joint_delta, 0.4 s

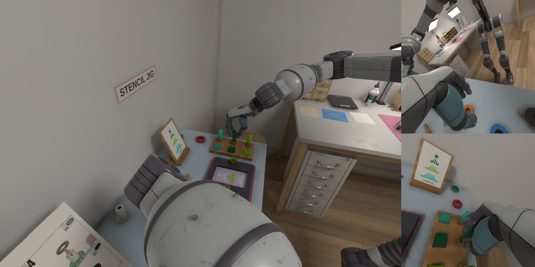R joints 70 71 -63 117 36 -77 82, 651 -412 74, -2 0 -100, 85 -52 -1, 8, tips 22 44 152, 35 74 155, 9 72 153. L joints 106 33 -96 77 124 -85 -101, 709 113 121, 0 0 -100, 76 64 0, 51, tips 21 -23 153, 34 -93 155, 9 -94 154. Torso joints 486. Base. Camera 694 402 625, 13 -81 -57, -99 -16 1

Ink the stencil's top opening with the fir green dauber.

R525484520520522446493492t502520492i497486495m499492496 L500499500498500499499499t500500500i500500500m500500500 B500500500
